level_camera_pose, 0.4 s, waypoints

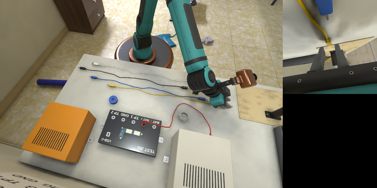R 399 575 277, 76 63 -15, 20 0 98, 26. Camera 607, -1 87 49, 100 1 0
R600644319576563485520500598026

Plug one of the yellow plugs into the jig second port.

R601648319576563484521500598026
